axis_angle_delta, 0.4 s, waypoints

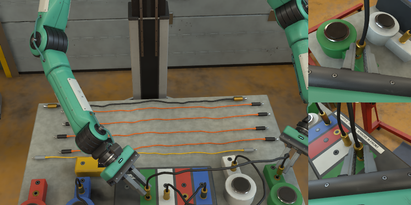R 777 -44 126, 50 69 -53, 81 -58 1, 15. L 699 386 84, 61 -60 -52, -70 -71 -1, 15. Base. Camera 1355 -41 1108, -68 3 -73, 5 100 0

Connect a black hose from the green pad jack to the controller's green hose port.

right position: 0.1 0.2 -1.3; rotation: -0.04 0.99 0.10 0.5; gripper: 0.0
left position: 0.2 -0.2 -1.3; rotation: 0.98 -0.14 -0.10 0.1; gripper: 0.0
base: 0.0 0.0 0.0
